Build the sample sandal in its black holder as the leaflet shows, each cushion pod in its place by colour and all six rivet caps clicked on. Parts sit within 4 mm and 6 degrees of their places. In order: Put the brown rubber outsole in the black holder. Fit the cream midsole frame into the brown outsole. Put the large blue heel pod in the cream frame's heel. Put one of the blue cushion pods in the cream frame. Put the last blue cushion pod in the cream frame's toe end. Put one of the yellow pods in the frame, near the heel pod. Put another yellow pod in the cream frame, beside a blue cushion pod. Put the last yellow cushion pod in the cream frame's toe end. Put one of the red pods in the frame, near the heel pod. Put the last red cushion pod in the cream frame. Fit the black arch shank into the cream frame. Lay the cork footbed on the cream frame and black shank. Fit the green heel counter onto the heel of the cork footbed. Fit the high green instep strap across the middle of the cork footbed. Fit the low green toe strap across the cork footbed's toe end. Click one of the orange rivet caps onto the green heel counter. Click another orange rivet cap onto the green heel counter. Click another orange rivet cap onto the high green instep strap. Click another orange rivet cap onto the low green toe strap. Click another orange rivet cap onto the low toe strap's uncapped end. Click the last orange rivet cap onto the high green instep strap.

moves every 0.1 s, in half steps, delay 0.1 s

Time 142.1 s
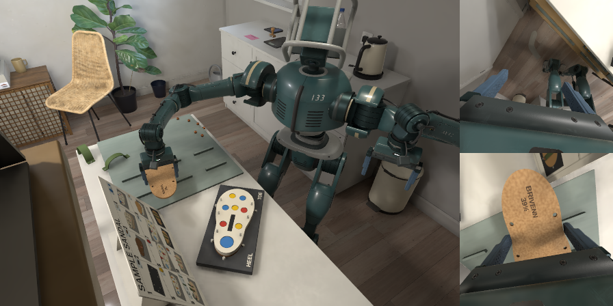C539 R436697451500600500405500469105e445649523 L612659410500600500417500555110e680634423

R589492435500526500500
R587492432500526498500e517504430
R586494430500526498500e521502427
R584496430500528500500e526502423
R582498429500528500500
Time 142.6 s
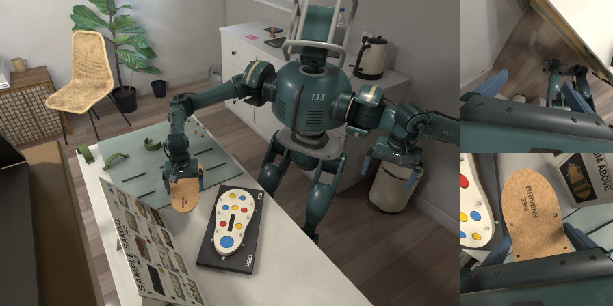C539 R460695432500600501400500494105e451650504 L612659410500600500417500555110e680634423

R582500427498526500500
R580504427498524500500
R575510432500518500500
R568516439500512500500
R549522456
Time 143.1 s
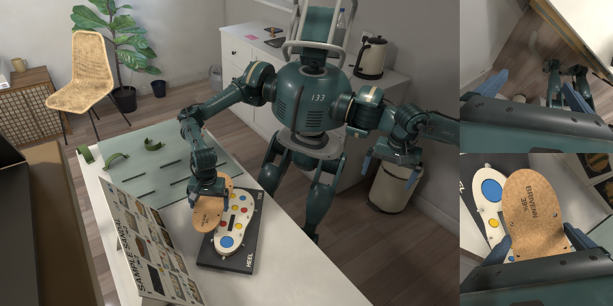C539 R482697413500600501401500516105e464652483 L612659410500600500417500555110e680634423

R529524473498502500500
R512516488498502500500
hold
hold
hold
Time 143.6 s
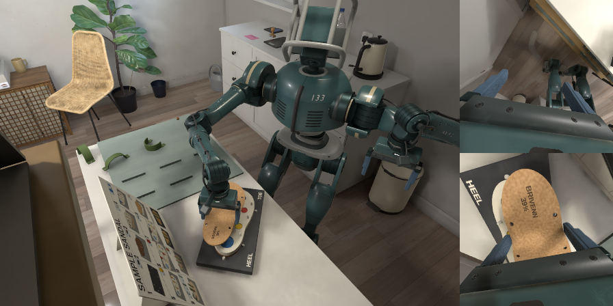C539 R488701408500600500402500518105e467654480 L612659410500600500417500555110e680634423

R519502495
R538504493
R542508491502500500500
R534512494e515500486
R519516497
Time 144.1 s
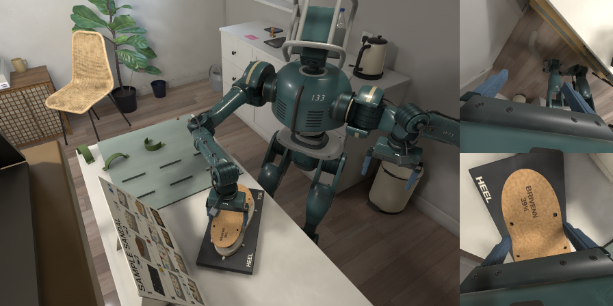C539 R496703407500600501402500518105e470655476 L612659410500600500417500555110e680634423

R506514499
R500514500
R498512500
R500514500
R500516500
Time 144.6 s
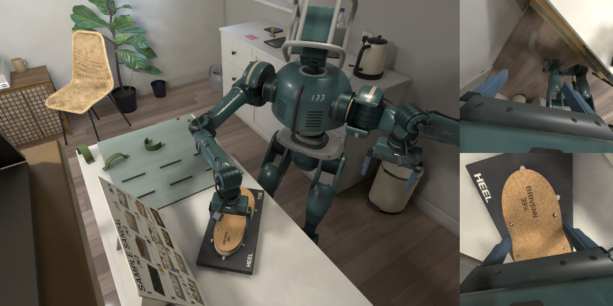C539 R497706406500600501402500518105e471656476 L612659410500600500417500555110e680634423

hold
hold
hold
hold
R500502500500500500510
hold
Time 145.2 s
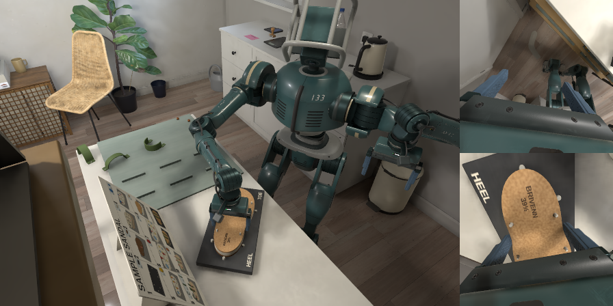C539 R497708406500600501402500518110e471657477 L612659410500600500417500555110e680634423

hold
hold
R500490500
R500474500
R492464509
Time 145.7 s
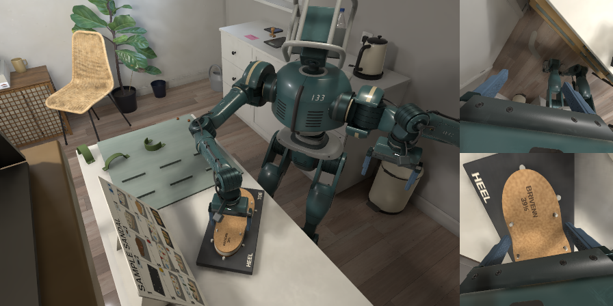C539 R497705406500600501402500518110e471656476 L612659410500600500417500555110e680634423

R481462527
R467468547
R453476567500502500500
R443482579500504500460
R440486585502504500460e445494581
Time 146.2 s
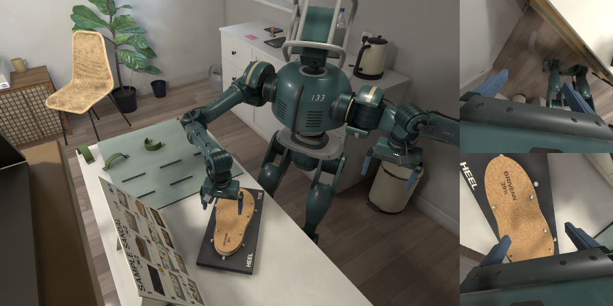C539 R484697423500600500402500520101e459654490 L612659410500600500417500555110e680634423

R440490585502504500460e450492586
R440492585500506500460e457496590
R438494586500506498460e463494593
R438494586502506498466
R440496585502506500500
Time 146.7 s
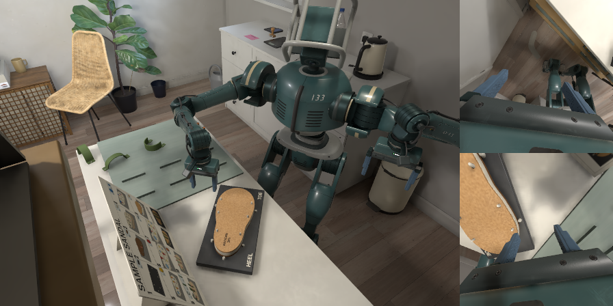C539 R468695447500600500403500525056e447652515 L612659410500600500417500555110e680634423

R440498585500506500500
R438498586500506500500
R440498587502506500500
R440500585502506500500
R440500585500506500500
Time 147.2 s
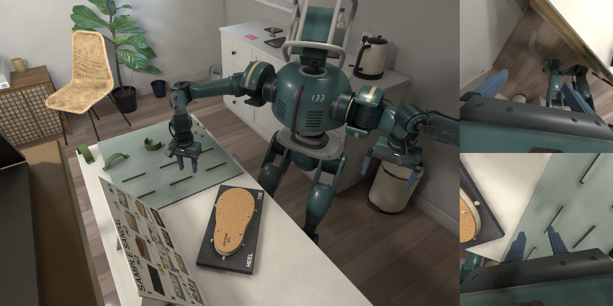C539 R452694468500600501405500530044e445648542 L612659410500600500417500555110e680634423

R438500584500506500500
R438502586500506500500
R440504585500506500500
R440504585500508500500
R440504585500508500500
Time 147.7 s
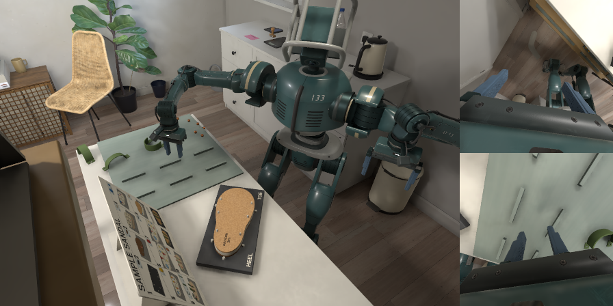C539 R435695491500600500407500536044e451640565 L612659410500600500417500555110e680634423

R438506586502506500500
R438508586502506500500
R440508585500506500500
R440510585500506500500
R440512585500506502500
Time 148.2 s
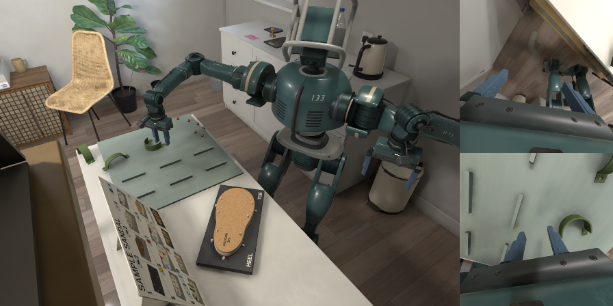C539 R418697515501600500409501542044e459632577 L612659410500600500417500555110e680634423

R443516581
R446520576e508498512
R456524561502502500500
R472526540
R486520522
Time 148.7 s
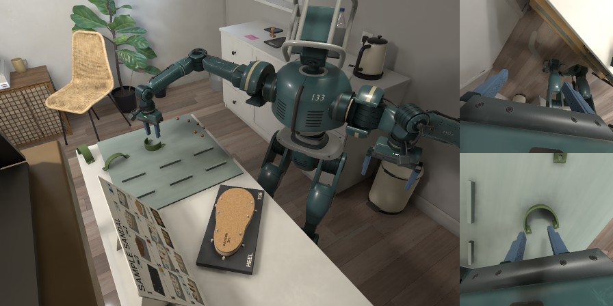C539 R406703533500600500410500544044e461631580 L612659410500600500417500555110e680634423

R495508507
hold
hold
hold
R500514500
